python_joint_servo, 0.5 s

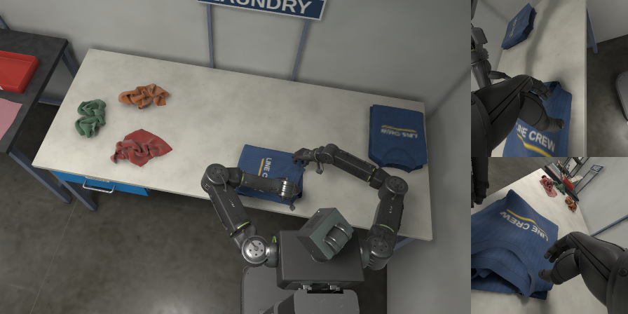R joints 74 33 -88 88 85 -44 -12, 555 -33 915, 2 4 -100, 44 90 4, 22, tips 12 22 105, 18 57 106, 4 57 105, -11 57 102, -23 59 92. L joints 92 34 -110 129 57 -60 46, 378 37 926, -3 25 -97, -54 81 23, 48, tips 13 -10 105, 18 -71 106, 4 -71 105, -10 -70 102, -23 -71 92. Torso joints 745. Base. Camera -200 304 2467, 45 -2 -89, 0 -100 2
right.servo_j([1.288, 0.581, -1.529, 1.542, 1.475, -0.770, -0.215])
right.gripper.move(0.022)
right.move_thumb(0.012, 0.022, 0.105)
right.move_index(0.018, 0.057, 0.106)
right.move_middle(0.004, 0.057, 0.105)
right.move_ring(-0.011, 0.057, 0.102)
right.move_little(-0.023, 0.059, 0.092)
left.servo_j([1.613, 0.588, -1.927, 2.248, 0.995, -1.055, 0.801])
left.gripper.move(0.048)
left.move_thumb(0.013, -0.010, 0.105)
left.move_index(0.018, -0.071, 0.106)
left.move_middle(0.004, -0.071, 0.105)
left.move_ring(-0.010, -0.070, 0.102)
left.move_little(-0.023, -0.071, 0.092)
torso.move(0.745)
base.move(0.000, 0.000, 0.000)

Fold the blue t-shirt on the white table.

right.servo_j([1.265, 0.419, -1.512, 1.308, 1.541, -0.789, -0.365])
right.gripper.move(0.023)
right.move_thumb(0.013, 0.021, 0.105)
right.move_index(0.018, 0.058, 0.106)
right.move_ring(-0.011, 0.058, 0.102)
left.servo_j([1.498, 0.799, -1.923, 2.256, 0.732, -1.073, 1.077])
left.gripper.move(0.034)
left.move_thumb(0.013, -0.021, 0.103)
left.move_index(0.018, -0.063, 0.105)
left.move_middle(0.004, -0.064, 0.105)
left.move_ring(-0.010, -0.064, 0.102)
left.move_little(-0.023, -0.065, 0.092)
